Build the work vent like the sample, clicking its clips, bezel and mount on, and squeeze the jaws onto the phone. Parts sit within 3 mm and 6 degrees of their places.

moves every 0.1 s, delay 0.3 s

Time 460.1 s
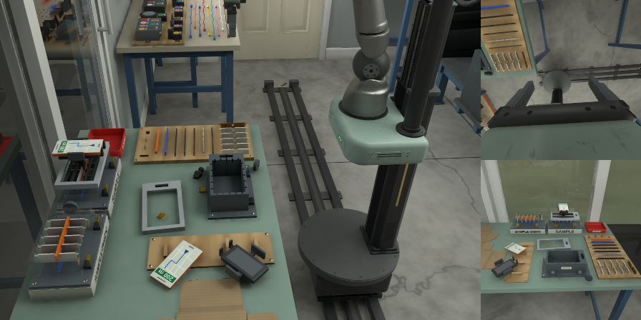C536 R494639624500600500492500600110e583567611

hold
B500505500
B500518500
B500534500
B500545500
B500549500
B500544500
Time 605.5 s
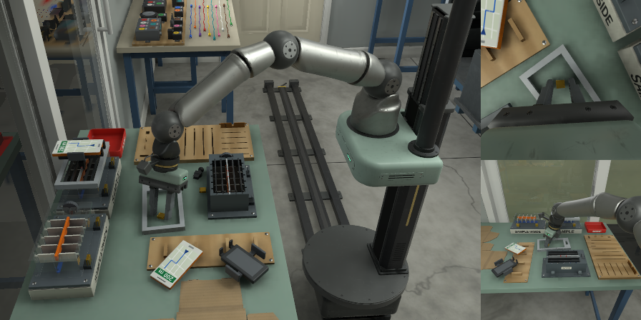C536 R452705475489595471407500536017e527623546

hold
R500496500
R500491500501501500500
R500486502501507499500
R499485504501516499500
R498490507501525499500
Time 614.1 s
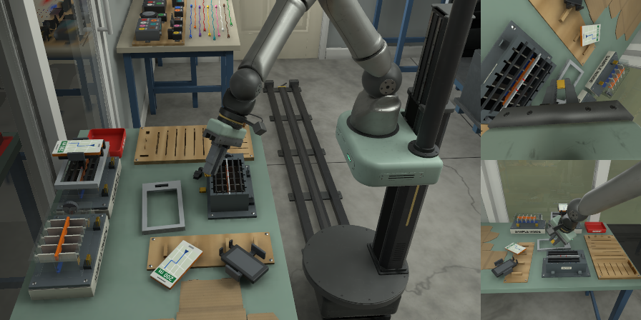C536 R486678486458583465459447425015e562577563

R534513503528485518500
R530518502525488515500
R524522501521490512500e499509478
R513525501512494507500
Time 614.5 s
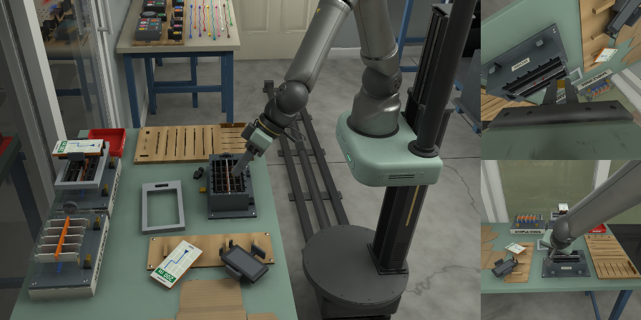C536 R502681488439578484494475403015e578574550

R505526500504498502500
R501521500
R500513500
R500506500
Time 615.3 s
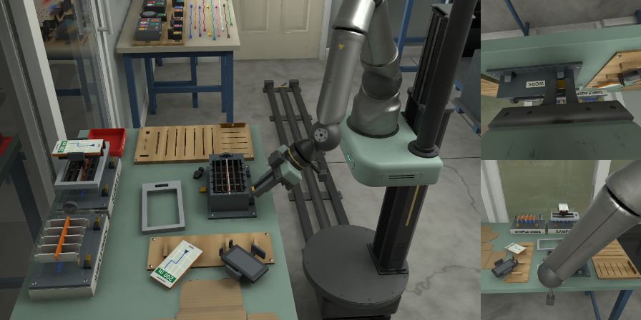C536 R511695488430571495508500400015e574580539

R500501500500500501500
R500503499499500502500
R500505499
R500505500500500501500
R500505500
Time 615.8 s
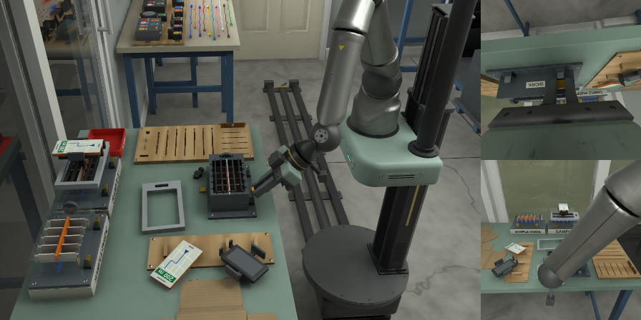C536 R511696488429570494508500400015e574581539

R500504500
hold
R500501500
hold
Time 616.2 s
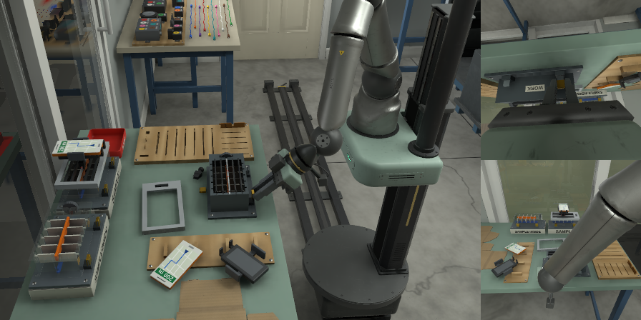C536 R511698488428569494508500400015e573582537

hold
R500503500500500499500
R500507500
R499509500500500498500
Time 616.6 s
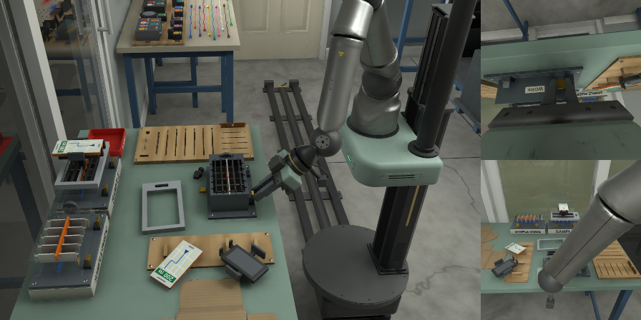C536 R511698488428569494508500400015e573582537

R498508500500500497500
R498511500
R498513500501500497500
hold
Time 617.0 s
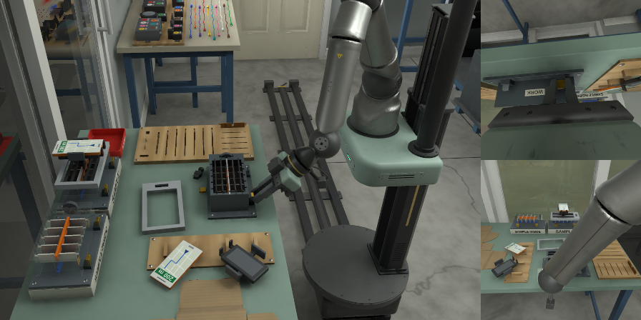C536 R511700488429570494507499400015e572583536

hold
R499507499500500498500
R500503499500500499500
R500500499500500500500
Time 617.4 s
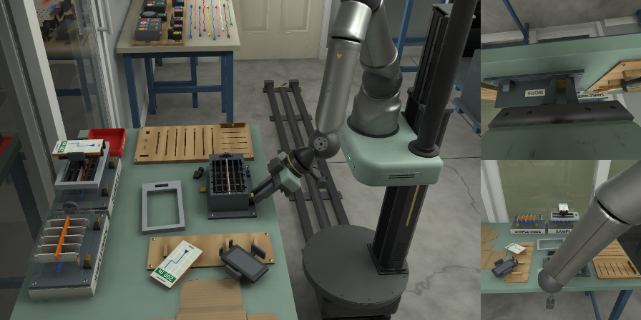C536 R511700488429570495507500400015e571583536

R501499499
R501498499
R501498499500500501500
hold
hold
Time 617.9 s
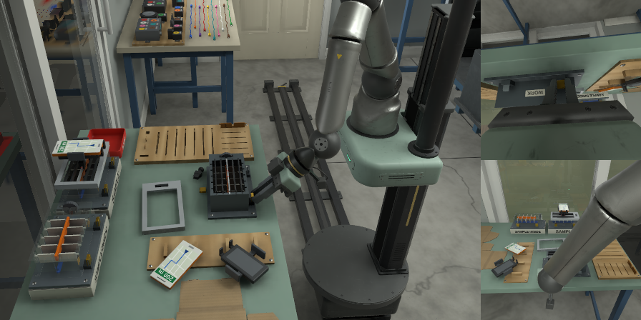C536 R511700488429570495507500400015e572583536

R500499499500500500510
R500500499500500500509
hold
hold
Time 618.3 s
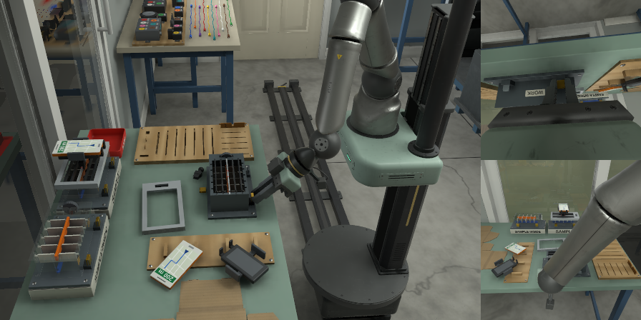C536 R511700488429570495507500400025e572583536

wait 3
R502498500
R505496501
R509492501
R511487500
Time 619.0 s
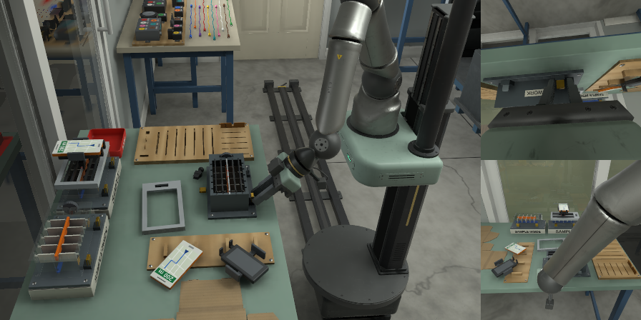C536 R511700488429570495507500400024e572583536

R510480500
R505475502500500498500
R491475506501500492500
R476478508501501487503
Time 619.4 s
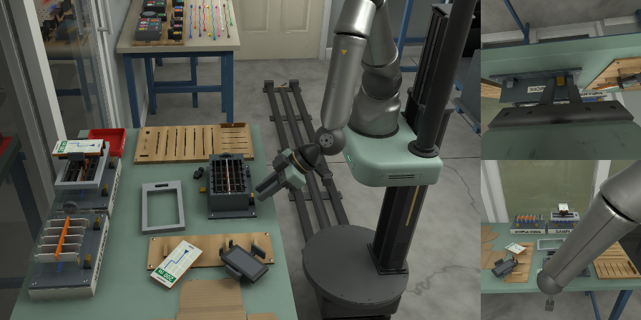C536 R515695488429570495507500400024e576579540

R466482511501501482500
R462485512501500479500
R460490513501500478500
R460496513501500477500
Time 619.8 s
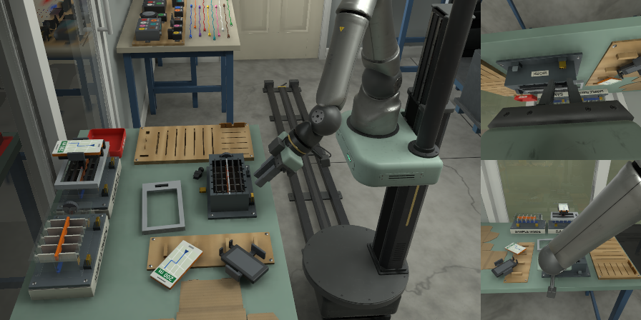C536 R509685491439579497506500400027e575575550

R461502513501500477500
R461508514501500477500
R464513513501499478500
R468517511501500482500
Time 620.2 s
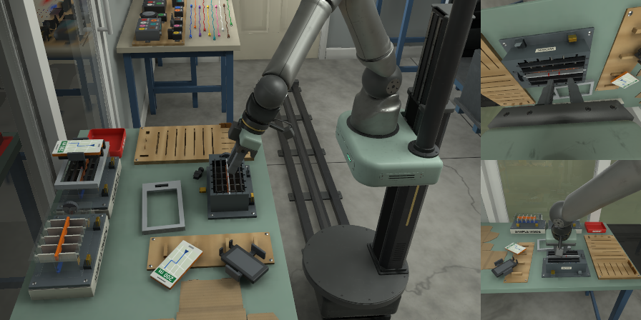C536 R491681497469595499505500400027e556582559

R481523506500500489500
R493527502500500496500
R499522501
R500515500
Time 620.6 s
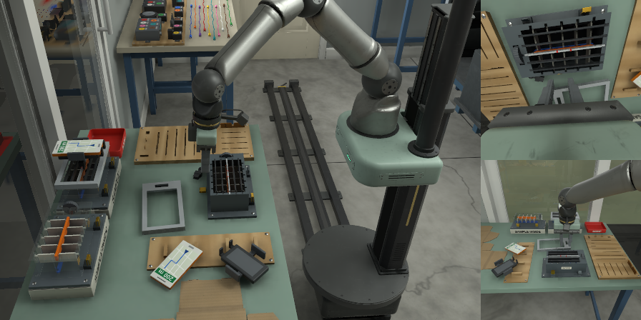C536 R476688502499600500505500400027e538598560

R500508500
hold
R500500500
hold
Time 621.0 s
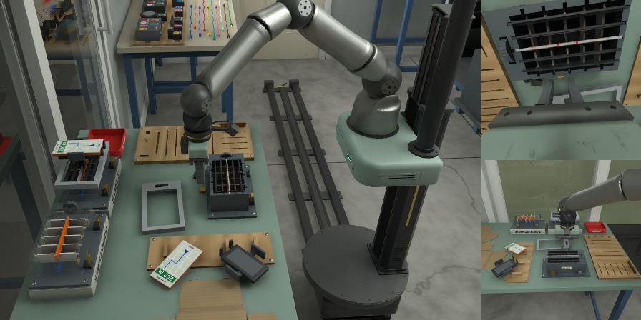C536 R476696502500600500505500400027e535601559

hold
R500505500
R500512500500499500500
R499516499
R500516499
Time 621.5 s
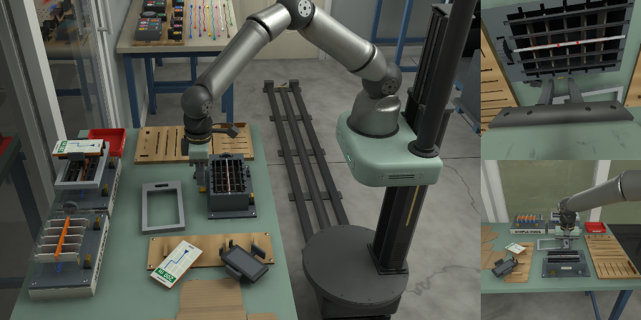C536 R476697502500600500505500400027e535601559

R500513500
R500511500
R500508500
R500505500
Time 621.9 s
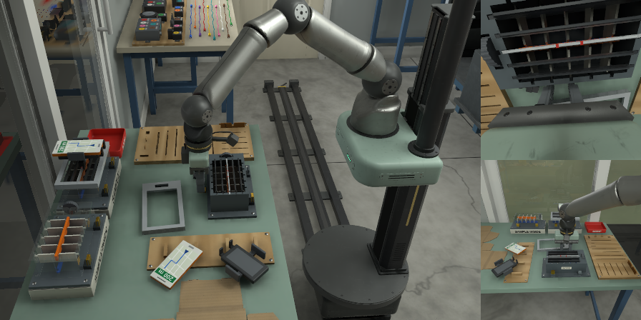C536 R476704502500600500506500400027e533604558

R500502500
hold
R500501500500500500473
hold
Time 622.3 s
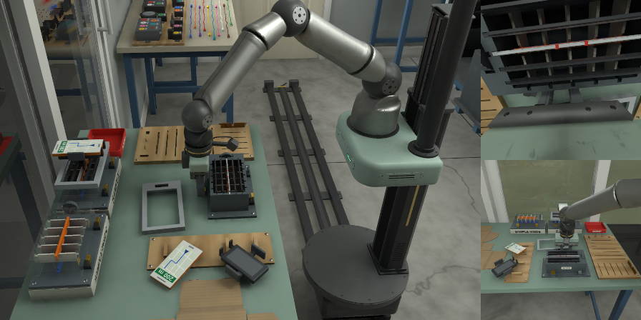C536 R476706502500600500506500400027e533605558

hold
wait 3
R500496500
R500490501500501500500
R497485504500508500500
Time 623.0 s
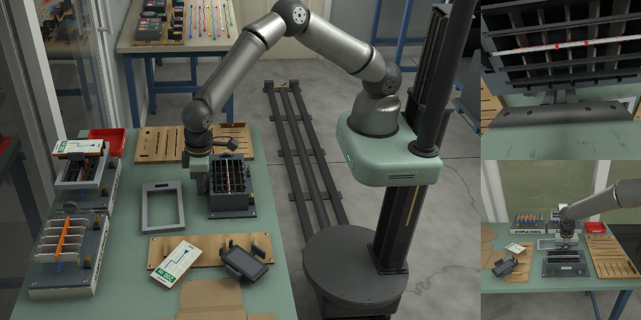C536 R476706502500600500506500400015e533605558

R494484508500517500500
R491489512500525500500
R488494516500531500500
R487497517500534500500
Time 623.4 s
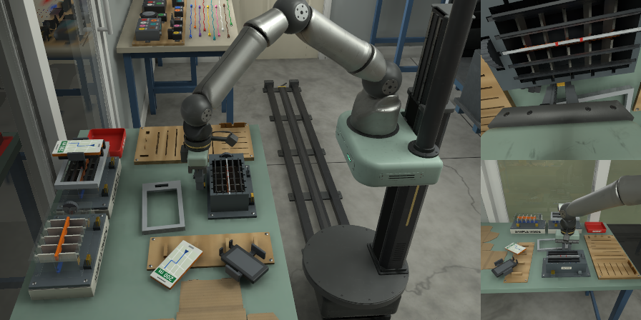C536 R474701504500600500493500400015e534603559

R488498517500535500500
R488498517500534500500
R487497517501534500500
R487497517501535500500
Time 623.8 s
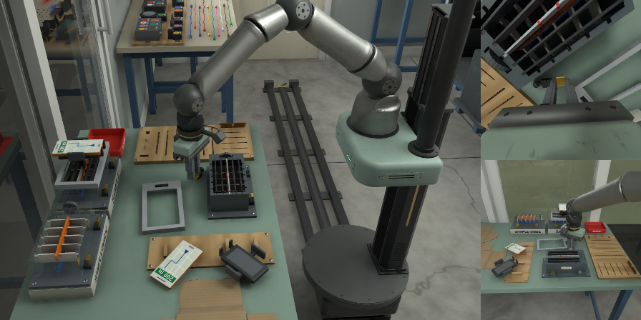C536 R469699511500600500445500416015e535602559

R488498516500535500500
R487498517500534500500
R488499516500532500500
R492507512500524500500
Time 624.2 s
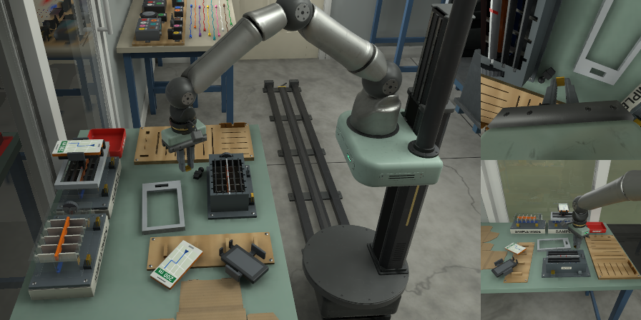C536 R463698518500600500410500456015e535602559

R495516507500514500500
R498518503500506500500
R499513501
R500506500
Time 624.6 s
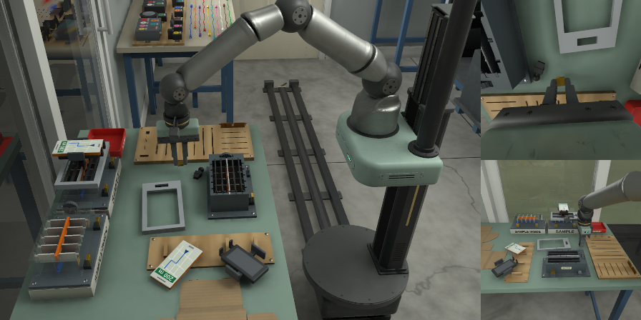C536 R460701524500600500400500491015e533604559

hold
hold
R500501500
R500502500501500500500
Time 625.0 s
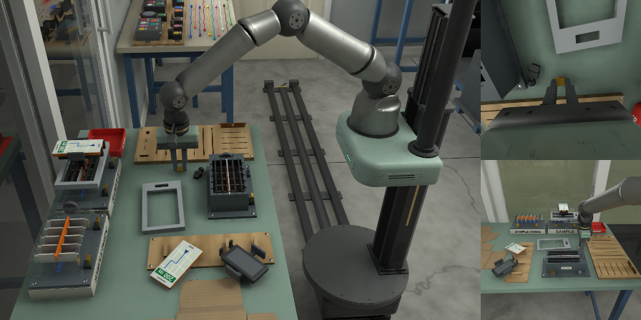C536 R459704524500600500400500492015e532605558

R501503500502500501500
R501503500502500501500
R500503500502500500500
R500503501502501500510
R500501500501501500509
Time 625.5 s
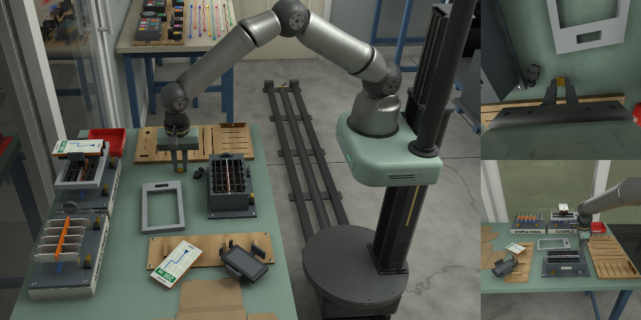C536 R460705524499600502400499492015e533605557

R500500500500500500500
hold
hold
hold
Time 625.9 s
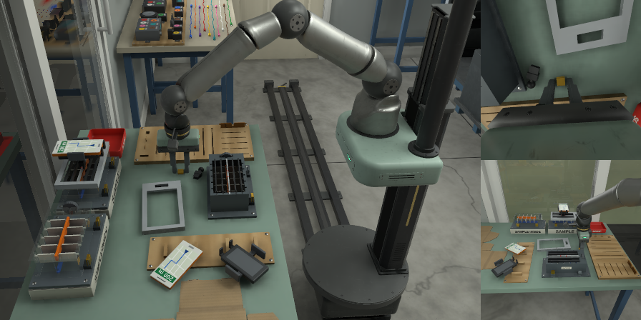C536 R459706524499600504400500493024e532606556

R500495500
R500490500
R500482500500501500500
R500477500499505499500
R501483501495516498500
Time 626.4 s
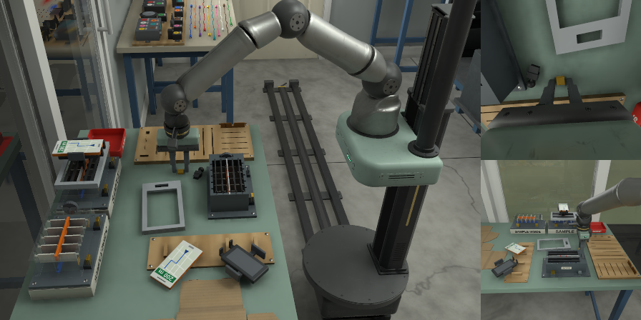C536 R459704524499600504400500493024e533605557

R501494503491528497503
R500499504490534496500
R500499503490536495500
R499499503490536494500
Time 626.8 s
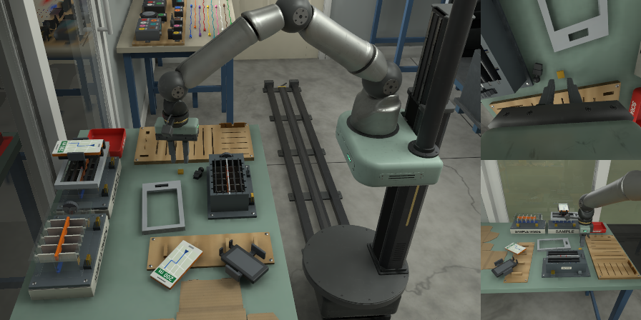C536 R460697525502600496401503517027e535602560

R500499503490535493500
R500499503490534492500
R500498503490534490500
R499499504490534488500
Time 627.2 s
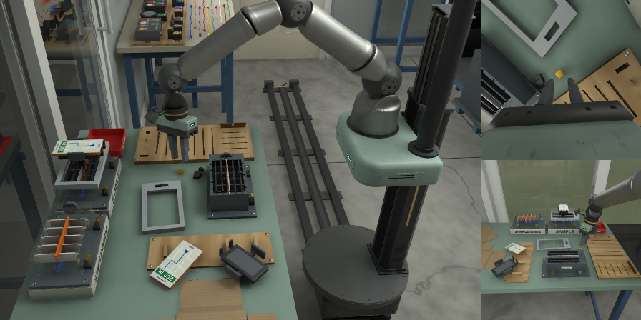C536 R460697526504598479425517564027e535601564

R499499504490533487500
R500499504491533486500
R500498503491532484500
R500498503491531483500
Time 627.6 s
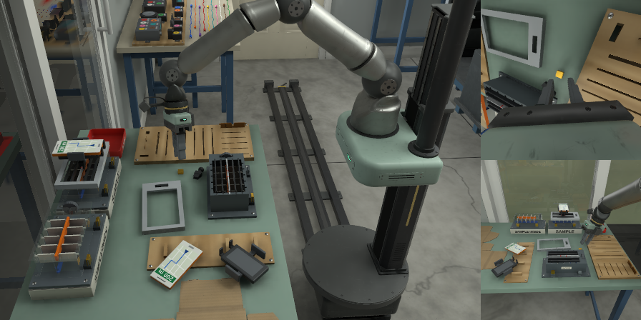C536 R459696527505592462471538588027e534600569

R500498504491530482500
R500498504491530480500
R499498504491529479500
R499498504491528478500
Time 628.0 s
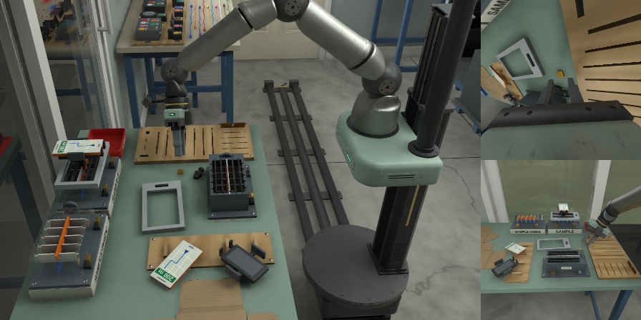C536 R459695529506585447525550583027e533601574

R500497504491527477500
R500498504491526475500
R500498504491525474500
R499497504491524474500
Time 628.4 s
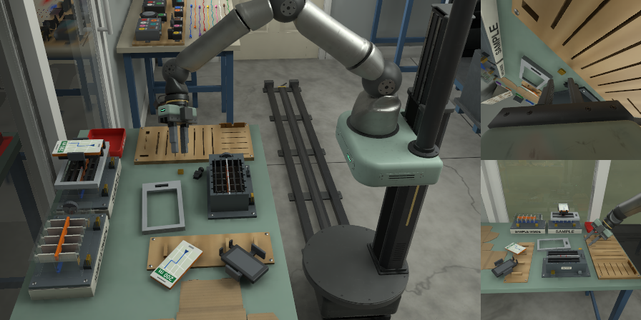C536 R459694531507574433572542555027e531603578

R499498504492523474500
R499506502494518480500
R500513499496511487500
R500513494497505493500
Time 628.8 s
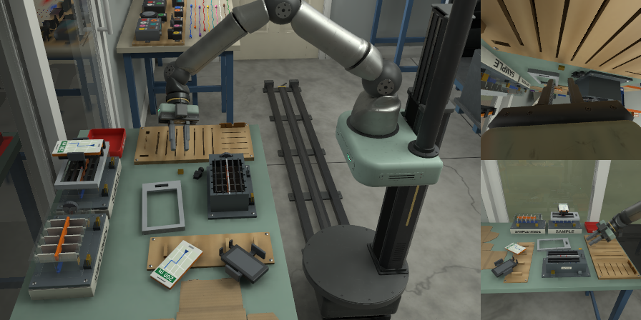C536 R459693532508562422598512519027e529606582

R501510491499502498500
hold
R500501498
hold
